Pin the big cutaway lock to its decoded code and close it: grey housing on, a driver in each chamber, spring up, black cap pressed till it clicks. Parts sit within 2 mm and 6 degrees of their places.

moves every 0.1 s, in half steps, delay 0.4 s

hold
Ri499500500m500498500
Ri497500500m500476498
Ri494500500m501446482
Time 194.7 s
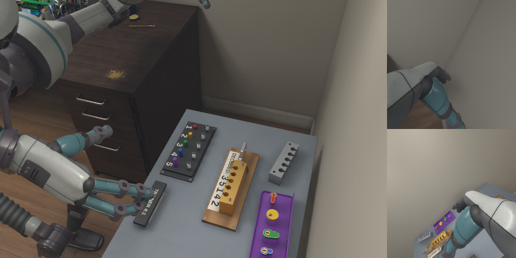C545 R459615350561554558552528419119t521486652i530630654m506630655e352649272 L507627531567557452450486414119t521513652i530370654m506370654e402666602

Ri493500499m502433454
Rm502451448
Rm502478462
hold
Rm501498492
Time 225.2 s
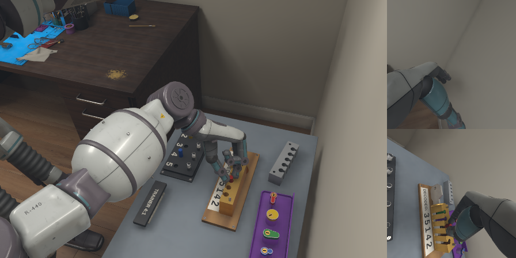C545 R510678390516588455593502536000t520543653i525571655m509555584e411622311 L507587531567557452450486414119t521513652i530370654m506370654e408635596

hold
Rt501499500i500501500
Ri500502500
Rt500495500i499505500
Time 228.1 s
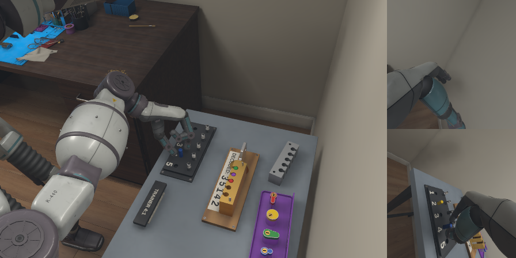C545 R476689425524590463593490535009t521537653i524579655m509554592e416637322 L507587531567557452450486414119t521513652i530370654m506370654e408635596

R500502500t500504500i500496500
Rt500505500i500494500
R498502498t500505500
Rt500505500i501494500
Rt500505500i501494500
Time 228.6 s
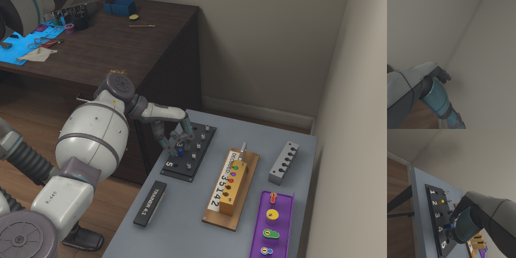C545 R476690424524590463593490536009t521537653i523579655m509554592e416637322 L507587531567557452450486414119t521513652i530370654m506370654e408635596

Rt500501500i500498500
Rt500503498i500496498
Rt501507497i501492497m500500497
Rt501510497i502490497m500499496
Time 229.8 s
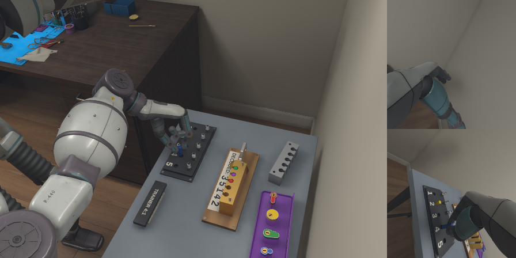C545 R476685424524590463593490536000t521544653i524571655m509554586e416636321 L507587531567557452450486414119t521513652i530370654m506370654e408635596

R561478417e462472451
R561482419m500501498e464478455
R559480421e465478459
R559480423e468480466
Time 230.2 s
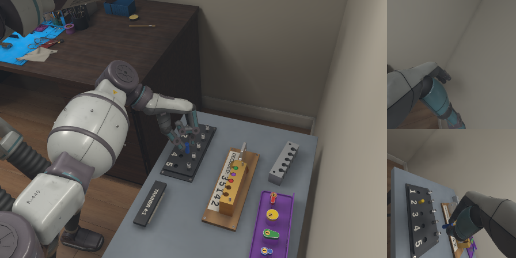C545 R484675414524590463593490536000t521544653i524571655m509554581e414628315 L507587531567557452450486415119t521513652i530370654m506370654e408636596

R554484428e473482472
R548498442502500498500e480492481
R542510455
R532520474
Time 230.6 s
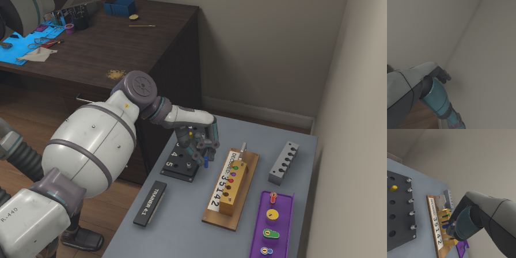C545 R498670395524590463593490536000t521544653i524571655m509555579e405621304 L507587531567557452450486414119t521513652i530370654m506370654e408636596

R522522487
R511516495
hold
hold
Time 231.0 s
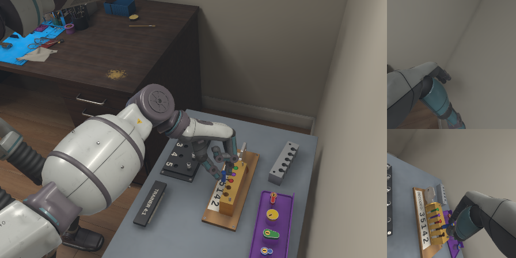C545 R507671385524590464593490535000t521544653i524571655m509555579e402621302 L507587531567557452450486414119t521513652i530370654m506370654e408635596

hold
hold
R500502500
R500504498
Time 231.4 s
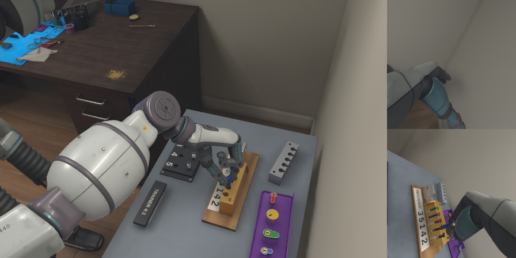C545 R508673384524590464593489536000t521544653i524571655m509555579e402622302 L507587531567557452450486414119t521513652i530370654m506370654e408635596

R500508498
R500512498
R500516500t502509498m500501499
R500516500
R500516500
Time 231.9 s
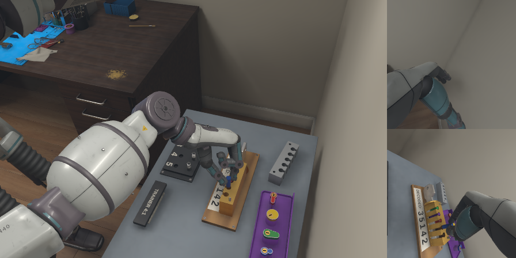C545 R508673384524590464593489536000t521544653i524571655m509555579e402622302 L507587531567557452450486414119t521513652i530370654m506370654e408635596

R500512500
R500508500
hold
hold
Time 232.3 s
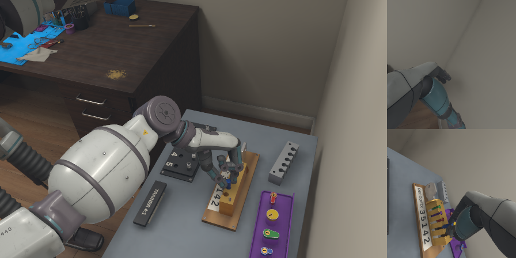C545 R508677384524590464593489535000t521544653i524571655m509556578e402625302 L507587531567557452450486414119t521513652i530370654m506370654e408635596

hold
hold
Rt501505499i501496499
Rt500499500i500499500
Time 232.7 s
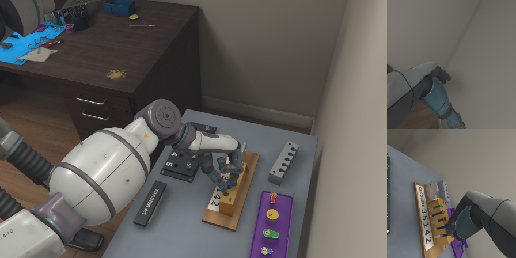C545 R508678384524590464593489536000t521544653i524571655m509556578e401625302 L507587531567557452450486414119t521513652i530370654m506370654e408635596

Ri500501500
Rt500499500
Ri500501500
Rt501499500i500501500
Rt500495500i499505500m500500501
Rt500493499i499507499m500500502
Rt500496500m500498509
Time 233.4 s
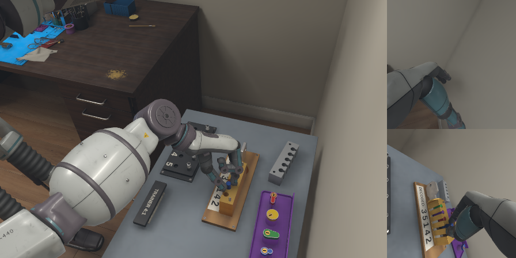C545 R508678384524590464593489536002t521542654i524573655m509556578e401625302 L507587531567557452450486414119t521513652i530370654m506370654e408635596

Ri500503500m500499506
Rm500499509
Rm499500506
R499490504m499500507
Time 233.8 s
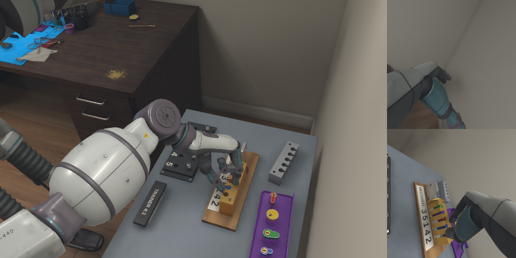C545 R508678384524590464593489536010t521536653i523579655m509555581e401625302 L507587531567557452450486414119t521513652i530370654m506370654e408635596

R497472510m500500503e508480503
R488468531m500500502
R474480557498500500500
R465498582
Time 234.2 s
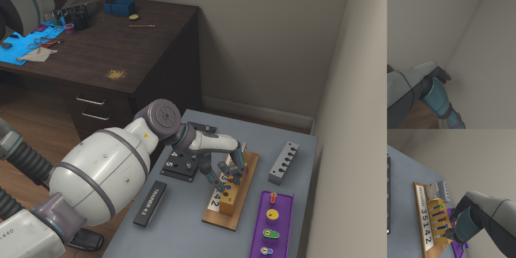C545 R508678384524590464593489535010t521537654i524580655m508554591e401625302 L507587531567557452450486414119t521513652i530370654m506370654e408635596

R464506592e545512544
R461514594e548512553
R459514593498500500500e547516555
R459512593e546518561
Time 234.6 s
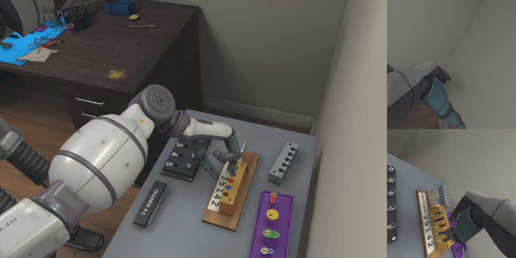C545 R504673393525590463593489536010t521537654i524580655m508554593e404623304 L507587531567557452450486414119t521513652i530370654m506370654e408635596

R459516595e546522565
R461514596e547520573
R459516595498500500500e545522574
R462518590e541522574
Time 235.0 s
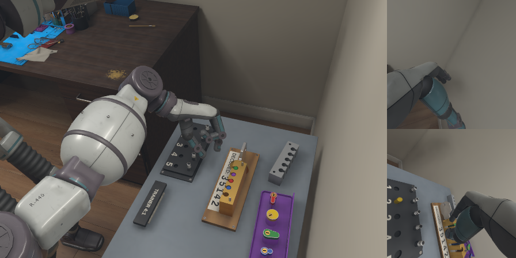C545 R495676415525589463593489536010t521537654i524580655m508554593e416627317 L507587531566557452450486414119t521513652i530370654m506370654e408635596

R465526582e535526571
R474538561e521530553
R486550532e506530531
R495552509
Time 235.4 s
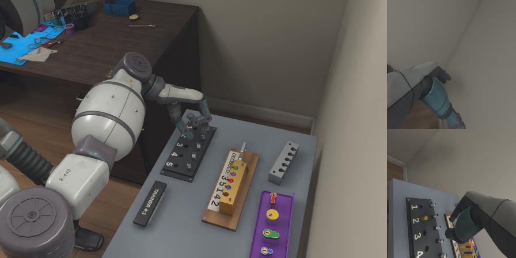C545 R487679434525589462593489536010t521537654i524580655m508554593e425632332 L507587531567557452450486414119t521513652i530370654m506370654e408635596

R498546502
R500528500500500500500
hold
hold
